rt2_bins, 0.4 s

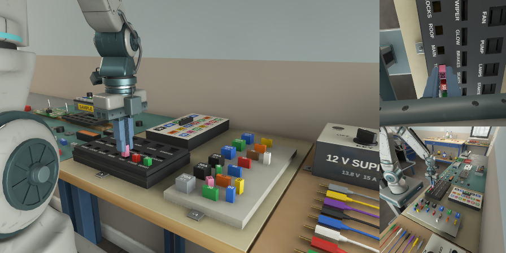R 357 137 68, 0 0 -100, 100 1 0, 11. Base. Camera -12 -294 275, 79 54 -29, 57 -82 0

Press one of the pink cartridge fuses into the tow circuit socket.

0 127 128 124 128 128 128 255 128 128 128
